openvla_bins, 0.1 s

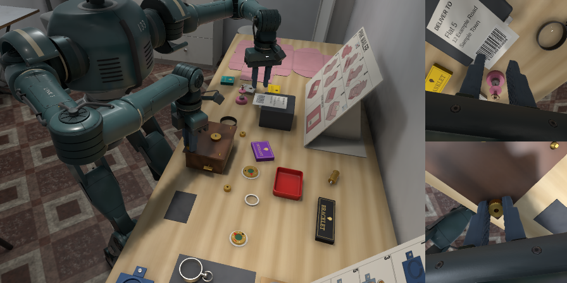R -63 8 877, -2 77 63, 60 51 -61, 18. L 160 -195 1048, -2 78 63, -98 12 -17, 29. Base. Camera 646, 2 -77 -63

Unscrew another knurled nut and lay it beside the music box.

128 128 128 128 127 125 20 128 128 128 128 128 128 66 128 128 128
